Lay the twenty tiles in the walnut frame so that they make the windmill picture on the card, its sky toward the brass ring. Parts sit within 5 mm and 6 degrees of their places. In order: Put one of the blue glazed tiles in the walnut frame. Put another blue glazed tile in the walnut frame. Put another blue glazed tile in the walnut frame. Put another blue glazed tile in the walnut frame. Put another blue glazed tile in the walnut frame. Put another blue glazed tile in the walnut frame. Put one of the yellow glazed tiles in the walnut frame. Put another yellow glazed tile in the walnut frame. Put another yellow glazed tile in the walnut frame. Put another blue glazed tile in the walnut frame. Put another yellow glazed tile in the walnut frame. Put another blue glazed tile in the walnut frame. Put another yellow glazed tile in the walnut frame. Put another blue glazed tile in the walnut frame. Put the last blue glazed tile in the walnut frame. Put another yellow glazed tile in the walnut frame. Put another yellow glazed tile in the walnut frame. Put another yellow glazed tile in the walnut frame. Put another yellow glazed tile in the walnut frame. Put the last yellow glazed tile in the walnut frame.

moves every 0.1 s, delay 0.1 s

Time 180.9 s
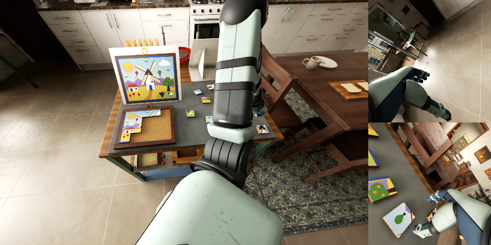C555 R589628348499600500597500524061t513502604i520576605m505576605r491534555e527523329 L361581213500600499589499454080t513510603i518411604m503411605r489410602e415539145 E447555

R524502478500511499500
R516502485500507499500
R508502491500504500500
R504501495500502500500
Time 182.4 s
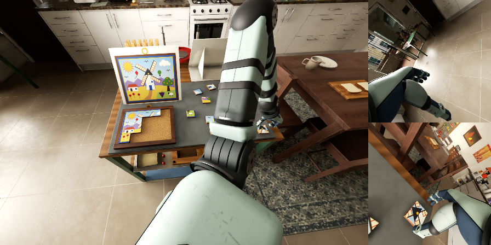C555 R601630337500600500600500504061t513502604i520576605m505576605r491534555e534526331 L361581213500600499589499454080t513510603i518411604m503411605r489410602e415539145 E447555

R502521498t500506500i500494500m500495500
R501516499t500509500m500491500
R500509499t500505500i500494500m500495500
R500503499t500505500i500495500m500495500
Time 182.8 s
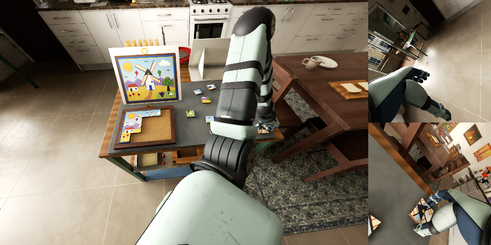C555 R601637336500600500600500503052t513507604i520572605m505572605r491534555e537532334 L361581212500600499589499454080t513510603i518411604m503411605r489410602e414539145 E447555

Rt500501500i500499500m500499500
Rt500505500i499498500m500497500
Rt500511499i499496500m500496499r500500498
Rt501514499i499494500m500494499
R501498499r500500497
R501491499t501514499i500493500m500492499
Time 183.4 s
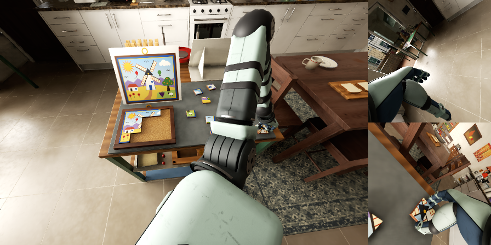C555 R601638336500600500600500503046t513510604i520569605m505569605r491534554e538532335 L361581213500600499589499454080t513510603i518411604m503411605r489410602e415539145 E447555

R498483501r500500498
R486479507501499500500t500513498r500500498
R472480513r500500498
R457484516500499500500
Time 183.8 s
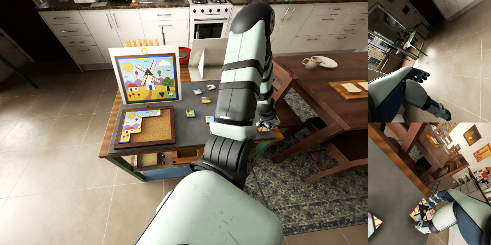C555 R599632338500600500600500504045t513510605i520569606m506568605r491534551e533528332 L360581213500600499589500454080t513510603i518411604m503411605r489410602e414539145 E447555

R447489516r500501498
R442494514500499500500
R440497511500499500500
R440499508500499500500r500501498
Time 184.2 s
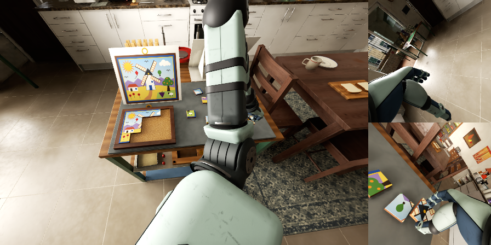C555 R578628344500600501600500505045t512510604i520568606m506568605r491534549e515523327 L361581213500600499589499454080t513510603i518411604m503411605r489410602e415538145 E447555

R440499506500499500500
R439499505500499500500
R439499504
R440499504500499500500
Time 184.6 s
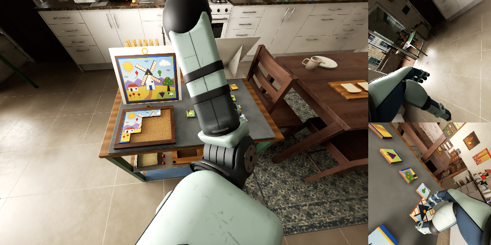C555 R551628347500600500600500507045t512510604i520568606m506568605r491535547e496522319 L361581212500600499589499454080t513510603i518411604m503411605r489410602e415539145 E447555

R439499504
R438499503500499501500
R439499502500499501500
R438499502
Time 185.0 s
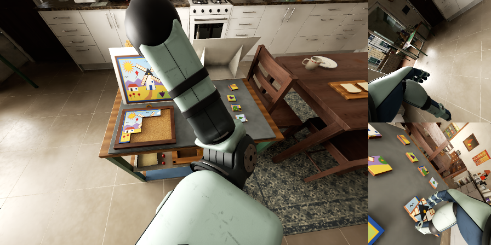C555 R525628348501600500600499508045t512510604i520568606m506568605r491535547e484522307 L361581212500600499589499454080t513510603i518411604m503411605r489410602e415539145 E447555

R438500501500499501500
R438500501
R439500500t502514498r500501500
R439499500500499500500
